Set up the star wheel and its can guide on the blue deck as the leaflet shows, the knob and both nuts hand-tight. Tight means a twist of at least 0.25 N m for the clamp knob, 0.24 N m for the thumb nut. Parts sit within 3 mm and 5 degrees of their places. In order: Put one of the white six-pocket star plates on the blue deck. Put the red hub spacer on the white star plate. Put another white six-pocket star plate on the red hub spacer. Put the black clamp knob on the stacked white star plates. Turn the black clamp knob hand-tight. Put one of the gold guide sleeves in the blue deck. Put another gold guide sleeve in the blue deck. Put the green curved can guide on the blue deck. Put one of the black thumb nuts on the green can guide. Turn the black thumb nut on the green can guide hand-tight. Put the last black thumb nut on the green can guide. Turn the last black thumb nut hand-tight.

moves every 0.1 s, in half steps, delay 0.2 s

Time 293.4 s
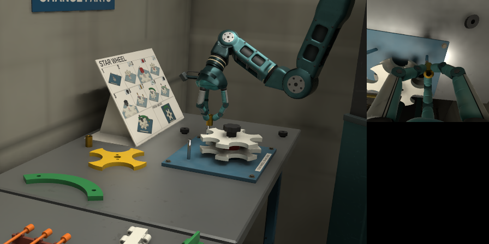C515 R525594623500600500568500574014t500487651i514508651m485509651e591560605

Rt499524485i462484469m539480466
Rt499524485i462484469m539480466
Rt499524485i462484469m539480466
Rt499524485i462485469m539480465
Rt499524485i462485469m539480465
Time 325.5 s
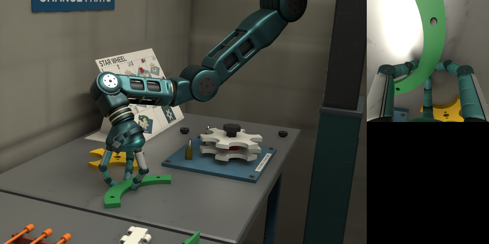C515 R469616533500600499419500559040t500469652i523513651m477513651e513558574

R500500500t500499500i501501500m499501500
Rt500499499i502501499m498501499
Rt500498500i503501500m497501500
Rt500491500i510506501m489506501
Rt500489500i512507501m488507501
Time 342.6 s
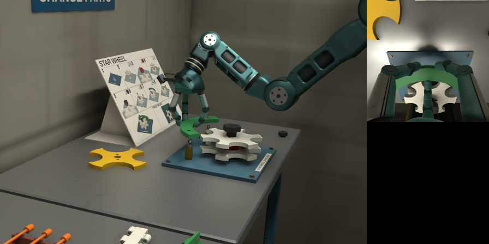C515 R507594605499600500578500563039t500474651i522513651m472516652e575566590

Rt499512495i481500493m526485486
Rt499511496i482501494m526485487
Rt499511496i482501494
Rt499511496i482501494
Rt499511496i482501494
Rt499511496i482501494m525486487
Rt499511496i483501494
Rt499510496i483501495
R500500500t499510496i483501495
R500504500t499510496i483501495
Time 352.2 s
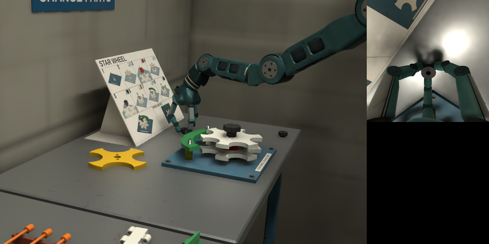C515 R507616658500600500599500485029t500479653i520512653m480512653e574551613

Rt500517492i480488489m521488488
Rt500521489i474485484m527485483
hold
hold
R500496500
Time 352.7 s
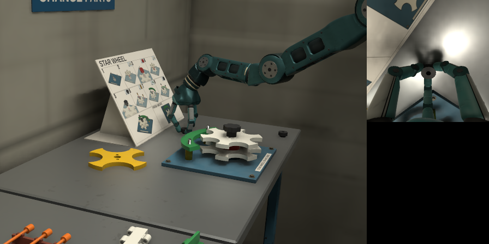C515 R507616658500600500599500485025t500481652i519511652m482511652e574551613

R500486500e501490498
R500474500e501474498
R500460500e500462500
R500450500e501460498
R500450500e501462498
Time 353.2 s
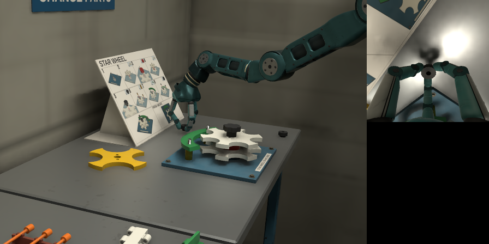C515 R507613658500600500599500485025t500481652i519511652m482511652e574549612

R500456500e501462498
R501460498e501462498
R500462500e500460500
R500464500e500460500
R500462500e500460500
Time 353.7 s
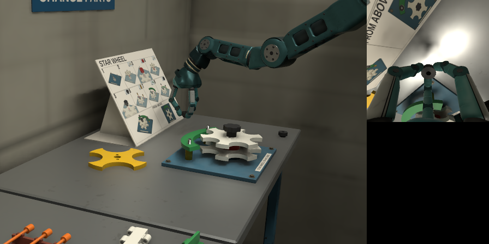C515 R507600658500600500599500485025t500481652i519511652m482511652e574539612

R500460500e501460498
R500460500e501460498
R500462500e501460498
R500462500e500460500
R500462500e500460500
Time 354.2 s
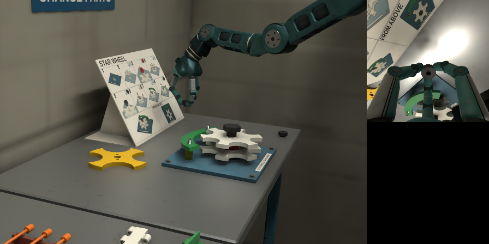C515 R507590658500600500599500485025t500481652i519511652m482511652e574528612

R500462500e501460498
R500468500e500460500
R500480500e500468500
Re501484498
hold
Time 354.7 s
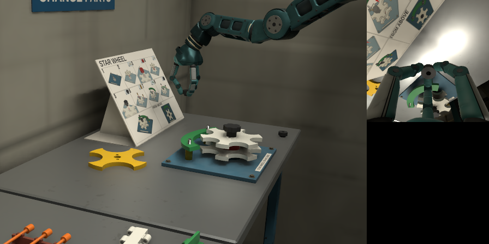C515 R507581658500600500599500485025t500481652i519511652m482511652e574518612

hold
hold
hold
R504502493500494500500
R507502488500488500500
R511506481500480500500
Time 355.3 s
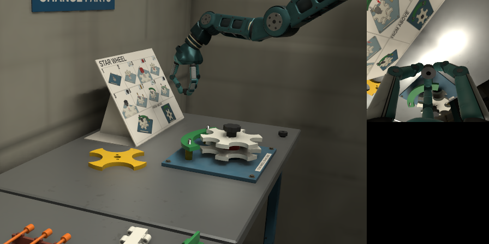C515 R507580658500600500599500485025t500481652i519511652m482511652e574516612

R511506476500474500500
R514508471500468500500
R516508468500464500500
R517510466500462500500
R517510466500464500500
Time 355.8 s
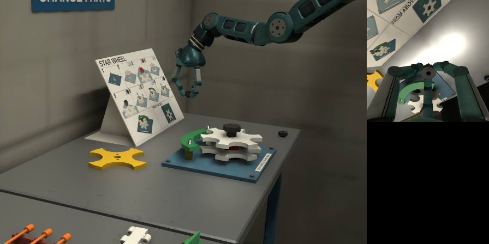C515 R509582654500600500600500501025t500481652i519511652m482511652e577521610

R517510466497464501500
R517510466498464499500
R516510468498462499500
R517512466500462500500
R517510466500464500500
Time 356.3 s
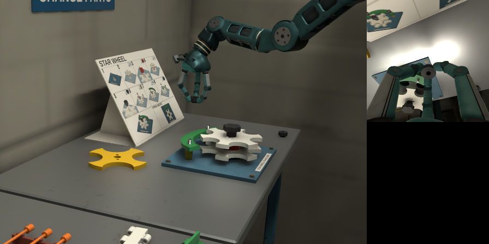C515 R514585644500600500593500536025t500481652i519511652m482511652e580526607

R517512466498464499500
R516510468498464499500
R517512466500464500500
R517512466500462500500
R517512466498462499500
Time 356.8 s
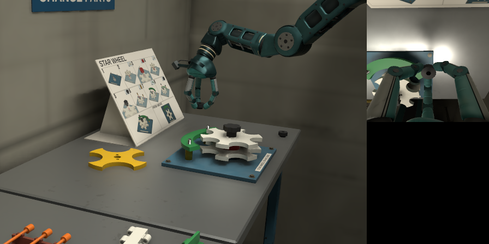C515 R518588636500600500576500565025t500481652i519511652m482511652e582529604

R517512466498464499500
R517514466500464500500
R515516469500466500500
R513514473500470500500
R510514478499476497500
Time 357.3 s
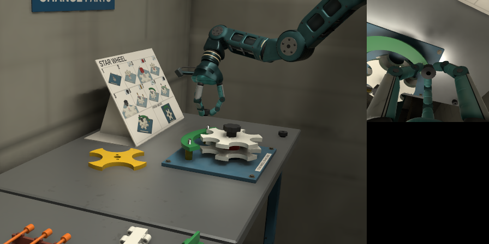C515 R522591627499600500550500586025t500481652i519511652m482511652e583532601

R507512483499484497500
R504510493500492500500
R502508497500496500500
R500504500
hold
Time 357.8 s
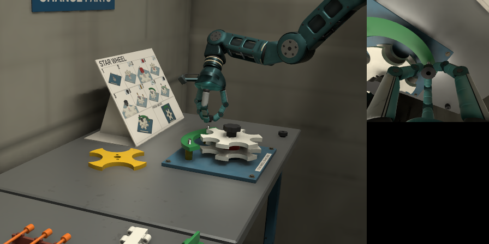C515 R525594622500600500533500594025t500481652i519511652m482511652e583533599

hold
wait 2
R500502500
R502506501
R502508501499500502500
R502510501
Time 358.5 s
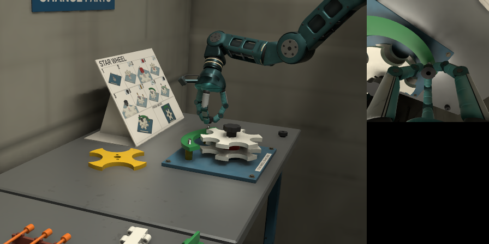C515 R525595622500600500533500595025t500481652i519511652m482511652e583533599

R500510500
R500510500
R500510500
R500510500
R500510500
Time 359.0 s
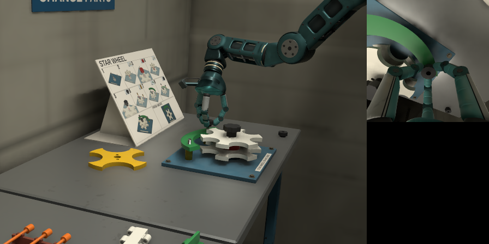C515 R525598622499600499533501595025t500481652i519511652m482511652e583533599

R500510500
R500510500
R500510500
R500508500
hold
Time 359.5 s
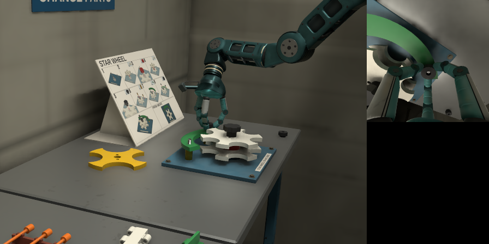C515 R525600622499600499533501595025t500481652i519511652m482511652e583533599

hold
R500508500500524500500
R501508498500542500500t500515492i481489489m519489489
R501508498500534500500t500505498i493496497m507496497
Rt500499500i501500500m499500500
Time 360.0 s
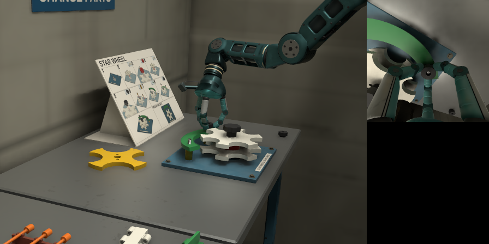C515 R525600622499600500542501591025t500481652i519511651m482511652e584534599

Rt500499500
Rt500498500i501501500m499501500
Rt500498500i501501500m499501500
R500502500500502500500t500493500i505503500m495503500
Rt500492500i507504500m493504500
